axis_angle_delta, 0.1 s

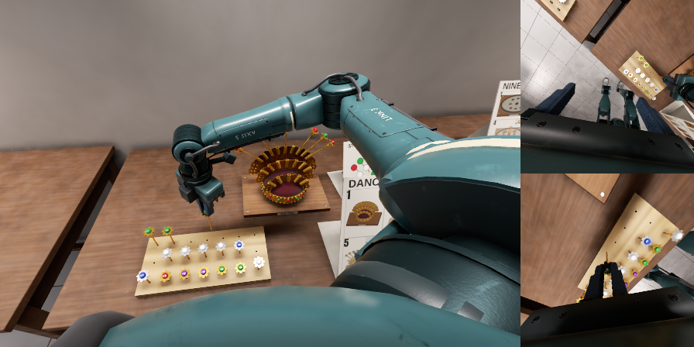R 446 -126 166, 0 2 -100, -96 -28 0, 14. L 450 202 484, 0 0 -100, 0 -100 0, 110. Base. Head -36 46. Camera 95 -46 638, 57 -41 -72, -58 -81 0

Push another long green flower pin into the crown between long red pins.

right position: 0.2 -4.6 2.6; rotation: 0.91 -0.41 0.09 0.7; gripper: 0.0
left position: 0.0 -0.1 0.0; rotation: 0.97 -0.23 -0.06 0.1
head: 0.1 -0.1
